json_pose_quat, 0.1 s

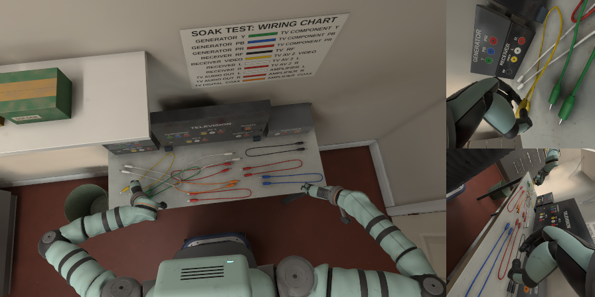R 349 -401 125, 39 -12 -91, 29 96 0, 8, tips 14 25 91, 15 54 92, 5 37 62. L 423 280 41, -4 42 -91, -97 -22 -6, 2, tips 15 -28 90, 15 -49 91, 6 -37 54. Base. Camera 224 -50 1218, 28 -4 -96, -12 -99 0
{"right": {"position": [0.349, -0.401, 0.125], "rotation": [0.207, 0.145, 0.967, -0.032], "gripper": 0.008, "thumb": [0.014, 0.025, 0.091], "index": [0.015, 0.054, 0.092], "middle": [0.005, 0.037, 0.062]}, "left": {"position": [0.423, 0.280, 0.041], "rotation": [0.155, -0.766, 0.606, 0.148], "gripper": 0.002, "thumb": [0.015, -0.028, 0.090], "index": [0.015, -0.049, 0.091], "middle": [0.006, -0.037, 0.054]}, "base": [0.000, 0.000, 0.000]}

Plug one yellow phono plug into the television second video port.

{"right": {"thumb": [0.015, 0.025, 0.091]}, "left": {"position": [0.432, 0.265, 0.046], "rotation": [0.161, -0.716, 0.665, 0.136], "gripper": 0.000, "thumb": [0.015, -0.031, 0.088], "index": [0.015, -0.046, 0.090]}}
